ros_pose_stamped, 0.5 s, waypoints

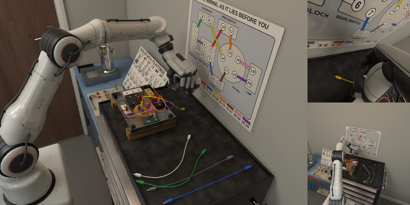R 724 111 117, -11 -11 -99, 57 -82 3, 8, tips 24 45 155, 25 88 157, 9 62 106, -14 57 94, -31 55 84. Base. Camera 238 -651 740, 34 72 -60, 91 -42 0
pose: {position: {x: 0.7239, y: 0.1108, z: 0.1174}, orientation: {x: 0.951, y: 0.299, z: -0.068, w: 0.035}}
gripper: {position: 0.0083}
thumb: {thumb_x: 0.0242, thumb_y: 0.0451, thumb_z: 0.1545}
index: {index_x: 0.0252, index_y: 0.0879, index_z: 0.1569}
middle: {middle_x: 0.0088, middle_y: 0.0617, middle_z: 0.1056}
ring: {ring_x: -0.0139, ring_y: 0.0570, ring_z: 0.0941}
little: {little_x: -0.0305, little_y: 0.0555, little_z: 0.0844}
base: {forward: 0.0000, left: 0.0000, turn_left: 0.000}

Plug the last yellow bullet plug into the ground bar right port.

pose: {position: {x: 0.7354, y: 0.1103, z: 0.0263}, orientation: {x: 0.952, y: 0.297, z: -0.064, w: 0.039}}
gripper: {position: 0.0081}
thumb: {thumb_x: 0.0242, thumb_y: 0.0461, thumb_z: 0.1546}
index: {index_x: 0.0252, index_y: 0.0869, index_z: 0.1569}
middle: {middle_x: 0.0089, middle_y: 0.0617, middle_z: 0.1057}
ring: {ring_x: -0.0139, ring_y: 0.0574, ring_z: 0.0933}
little: {little_x: -0.0303, little_y: 0.0555, little_z: 0.0845}
